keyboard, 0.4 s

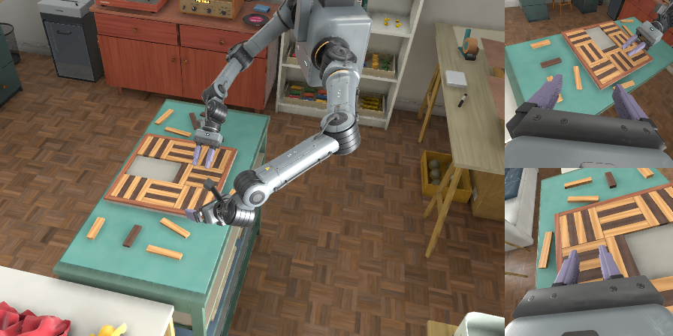R -149 1144 1287, -23 63 -74, -95 0 30, 38. L -109 1019 957, -51 57 64, 78 0 62, 94. Base. Camera 1234, 2 67 74, 100 -4 0

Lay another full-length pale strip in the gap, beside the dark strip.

R> d70 f11 s43 k2 e4
